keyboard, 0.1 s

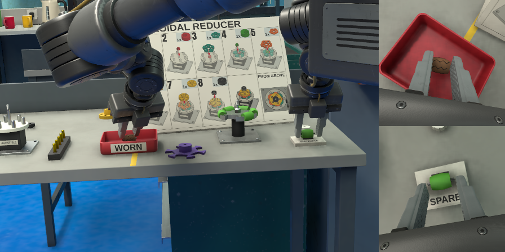R 252 356 1255, -2 88 47, 100 0 4, 37. L -152 345 1271, -28 75 60, 91 0 42, 24. Base. Camera 1236, -1 26 97, 100 4 0

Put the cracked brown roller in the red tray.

L> f2 x5
